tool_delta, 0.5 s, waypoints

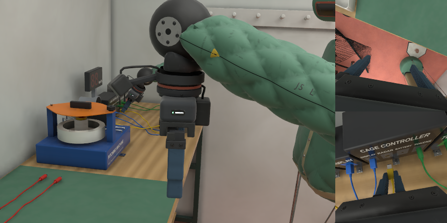R -204 519 1907, -51 85 10, 18 0 98, 16. L 20 240 538, 0 100 0, 4 0 100, 110. Base. Camera 572, 1 26 96, 100 -3 0

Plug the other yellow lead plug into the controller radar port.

R505500504500500500484 L500500500 B500500500
